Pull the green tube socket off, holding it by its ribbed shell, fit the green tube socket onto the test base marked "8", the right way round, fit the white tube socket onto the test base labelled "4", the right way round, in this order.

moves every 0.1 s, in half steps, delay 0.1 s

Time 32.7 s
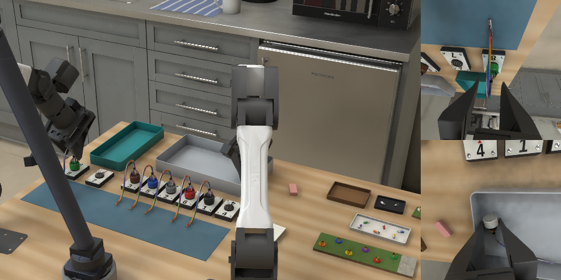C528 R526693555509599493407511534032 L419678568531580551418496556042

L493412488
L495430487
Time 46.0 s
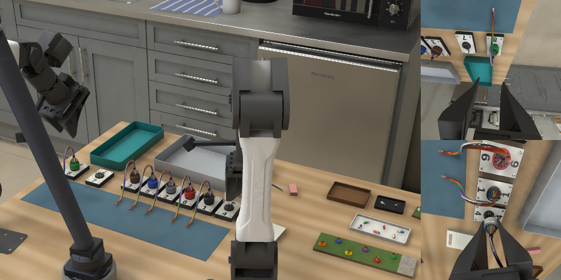C528 R513685528501600498509501600024 L418663566531580551418496556042

hold
R499502496
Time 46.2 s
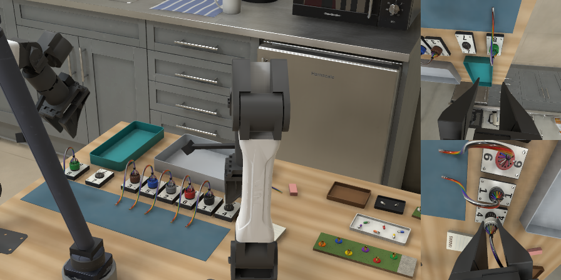C528 R512686526502600501509499600024 L418663566531580551418496556042

hold
hold
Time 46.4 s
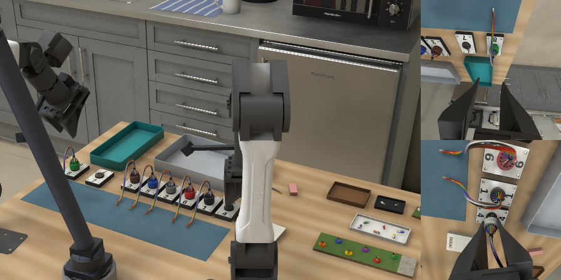C528 R512686526502600501509498600024 L418663566531580551418496556042

R500504500504502499500
R498510501
R500512500506502498500
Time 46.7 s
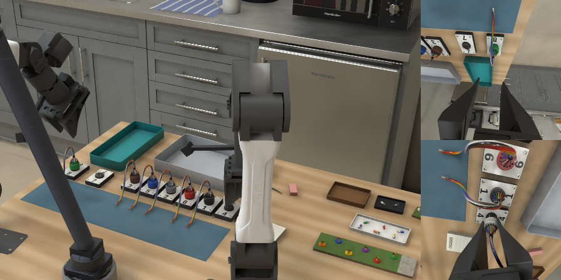C528 R512687526502600502510498600024 L418663566531580551418496556042

R500510500
hold
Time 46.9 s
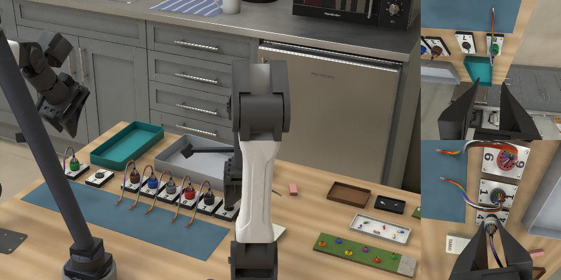C528 R512688526502600502510497599024 L418663566531580551418496556042

R499506496
R502512488497500497500
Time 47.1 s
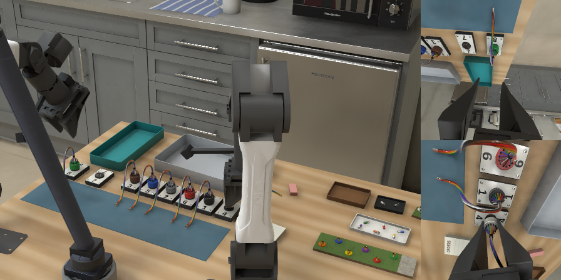C528 R512688526503600504510496599024 L418663566531580551418496556042

R503518481494500496500
R505526474490500496500
R506532467487500494500
R506532467486500493500
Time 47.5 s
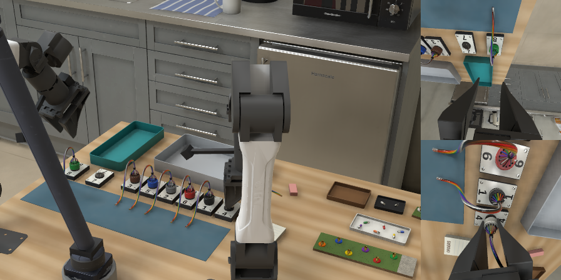C528 R512689526503600504510496599024 L418663566531580551418496556042

hold
hold
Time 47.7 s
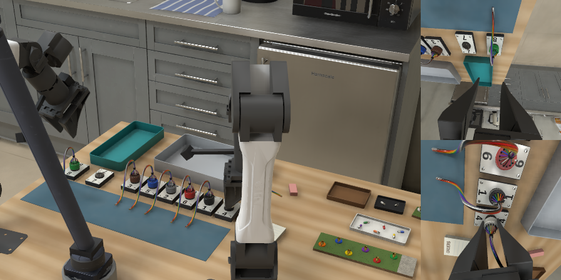C528 R512689526503600504510496599024 L418663566531580551418496556042

R515550451473500492500
R524570436463500489500
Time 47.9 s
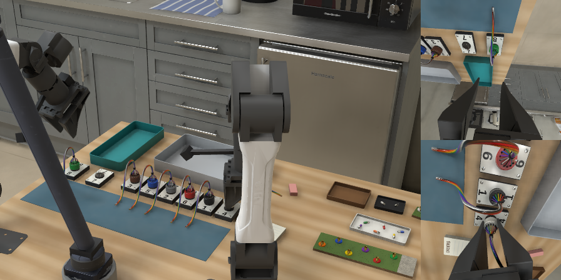C528 R512689526504600504510496599024 L418663566531580551418496556042

R527580422457500485500
R530588408454500482500
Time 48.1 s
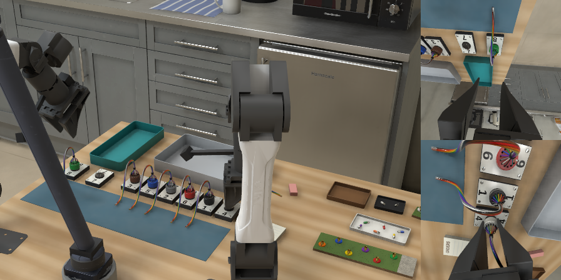C528 R513690526504600502510497599024 L418663566531580551418496556042

R534594396449498480500
R535596384446498479500
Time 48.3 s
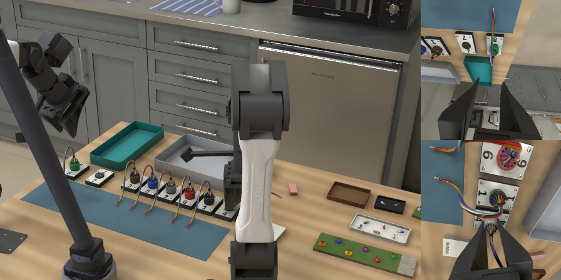C528 R513691526504600501510499600024 L418663566531580551418496556042

R536588386448498478500
hold
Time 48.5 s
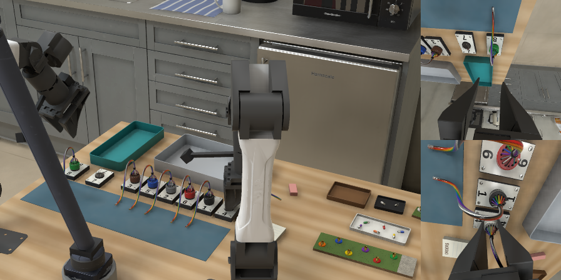C528 R513693525504600499510501600024 L418663566531580551418496556042

hold
R536580393451498479500
R529564413459500484500
R520546438471500488500
R510526459480500493500
R500512474488500498500
R492490497499502503500
R487470516507502508500
R488468518509502507500
R488468518
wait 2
R492482507503502503500
R495492498498502501523
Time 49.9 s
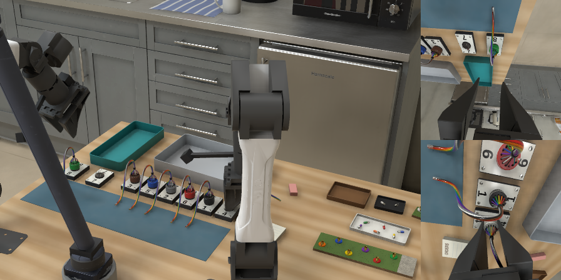C528 R512691526503600502510498600024 L418663566531580551418496556042

R495494498
R495494498
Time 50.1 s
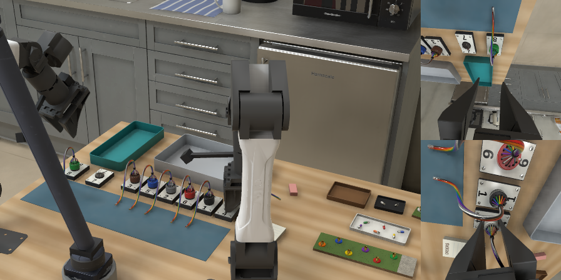C528 R512691526503600501510499600041 L418663566531580551418496556042

hold
R495490498
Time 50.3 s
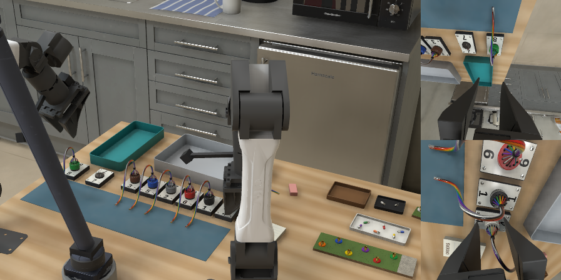C528 R512691526503600501510499600047 L418663566531580551418496556042

R497472499
R497448503
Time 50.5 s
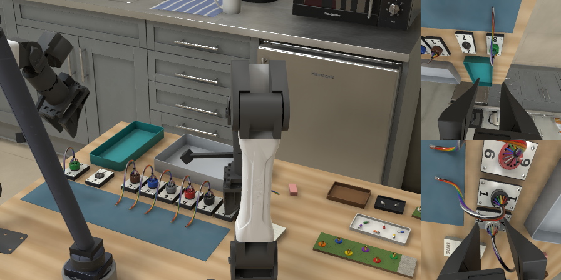C528 R512691525503600500510500600047 L418663566531580551418496556042

R496418506
R497400503505500502500
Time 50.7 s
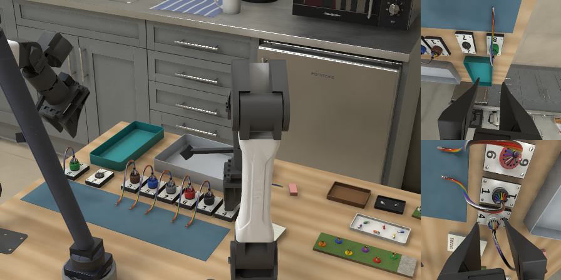C528 R512686525503600499510501600047 L418663566531580551418496556042

R496388500507500501500
R494386500507500501500
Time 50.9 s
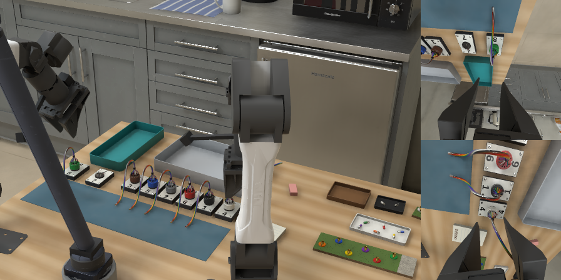C528 R512677526503600500510499599047 L418663566531580551418496556042

R494398500
R494418500505500502500
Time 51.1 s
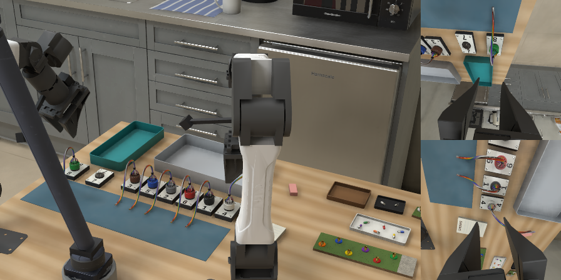C528 R512667526503600502510498599047 L418663566531580551418496556042

R495448498
R496470500
